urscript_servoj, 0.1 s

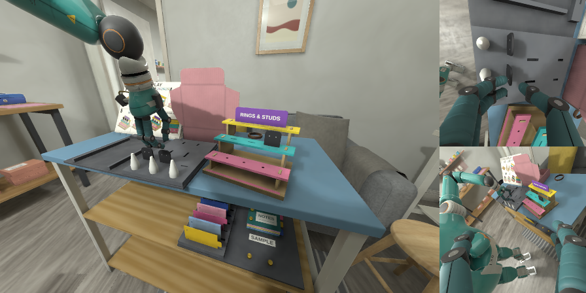R joints 70 62 -13 111 125 -82 97, 381 -94 412, -8 83 -55, 88 -20 -43, 126, tips 0 -75 146, 12 74 147, -12 74 147. L joints 93 117 -106 131 -107 55 68, 327 469 101, 23 13 -96, 85 45 26, 18, tips 0 18 146, 12 -17 147, -12 -17 147. Torso joints 467. Base. Head 46 23. Camera 172 66 252, 64 66 -40, 72 -70 0
servoj([1.2264, 1.0742, -0.2290, 1.9368, 2.1747, -1.4302, 1.6856]) # right
rq_move(0) # right
set_thumb([0.000, -0.075, 0.146]) # right
set_index([0.012, 0.074, 0.147]) # right
set_middle([-0.012, 0.074, 0.147]) # right
servoj([1.6283, 2.0458, -1.8506, 2.2914, -1.8602, 0.9617, 1.1838]) # left
rq_move(219) # left
set_thumb([0.000, 0.018, 0.146]) # left
set_index([0.012, -0.017, 0.147]) # left
set_middle([-0.012, -0.017, 0.147]) # left
set_torso([0.467])
set_base([0.000, 0.000, 0.0000])
set_head([0.8003, 0.4088])

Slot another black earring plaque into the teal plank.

servoj([1.6087, 2.0368, -1.8653, 2.2840, -1.8856, 0.9359, 1.1952]) # left
set_thumb([0.000, 0.018, 0.145]) # left
